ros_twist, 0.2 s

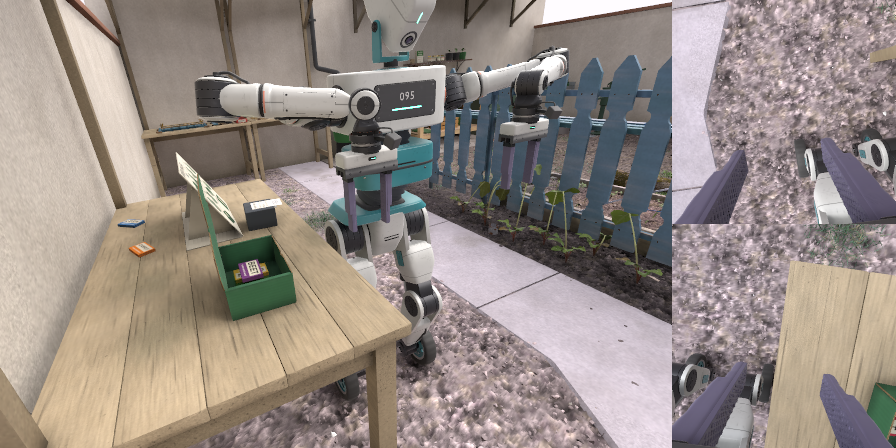R 344 -241 192, 0 0 -100, 0 -100 0, 76. L 339 241 192, 0 0 -100, 0 -100 0, 76. Base. Camera 980 -591 510, -84 35 -40, 42 91 -8

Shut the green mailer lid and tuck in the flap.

right_twist: {linear: {x: 0.000, y: 0.000, z: 0.000}, angular: {x: 0.00, y: 0.00, z: 0.00}}
right_gripper: {position: 0.076}
left_twist: {linear: {x: 0.000, y: 0.000, z: 0.000}, angular: {x: 0.00, y: 0.00, z: 0.00}}
left_gripper: {position: 0.076}
cmd_vel: {linear: {x: 0.295, y: -0.004}, angular: {z: -0.11}}
